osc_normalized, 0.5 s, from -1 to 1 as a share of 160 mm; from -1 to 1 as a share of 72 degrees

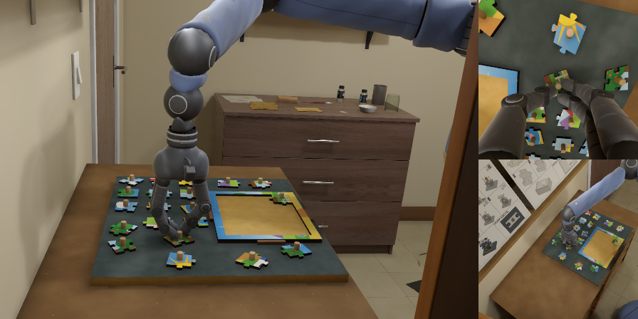R 797 10 47, 0 1 -100, 98 18 0, 3, tips 0 -13 177, 15 14 179, -15 10 178. Base. Camera 784 990 510, -10 -95 -30, -99 8 7

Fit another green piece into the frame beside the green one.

[-0.012, -0.009, 0.096, 0.001, 0.001, 0.014, 1.00, 0.000, 0.000, 0.000, 0.000, 0.000, 0.000, 0.000, 0.000, 0.000, 0.000, 0.000, 0.000]
